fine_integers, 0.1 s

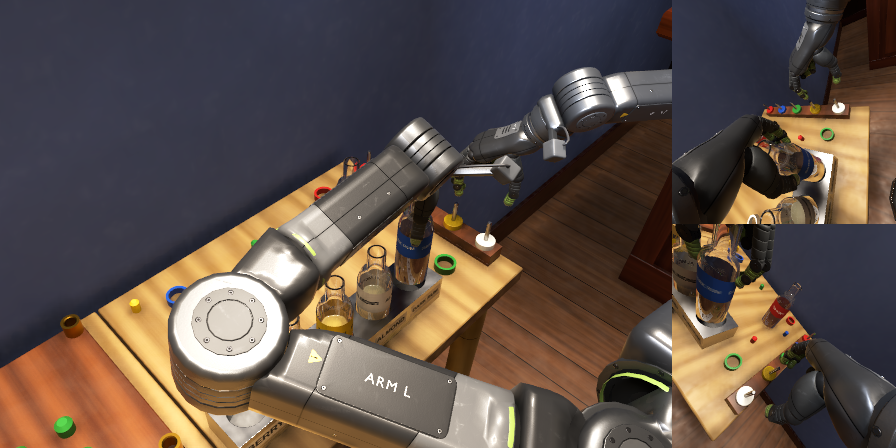R 469 -112 119, 0 0 -100, 84 54 0, 67, tips 15 6 124, 23 88 126, 6 88 126, -10 40 66, -21 39 60. L 436 71 172, 0 -1 -100, -79 61 0, 44, tips 15 -16 124, 25 -75 126, 6 -74 126, -10 -42 56, -22 -42 51. Base. Camera -27 530 775, 60 -41 -69, -56 -83 0
46871,-11237,11937,-15060,-27552,5,6690,1518,583,12447,2314,8759,12603,618,8787,12578,-978,3988,6578,-2115,3892,5965,43627,7099,17173,13865,-28151,61,4355,1477,-1590,12435,2454,-7483,12565,647,-7407,12572,-964,-4213,5621,-2186,-4154,5085,0,0,0

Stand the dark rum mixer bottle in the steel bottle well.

46878,-11244,11930,-15064,-27555,17,6730,1521,596,12450,2310,8693,12596,615,8806,12580,-983,3979,6569,-2134,3939,5926,43680,7003,16667,13861,-28146,56,2861,1620,-3943,11933,2287,-6212,12334,593,-6117,12215,-978,-4153,5665,-2125,-4074,5128,6,7,-2
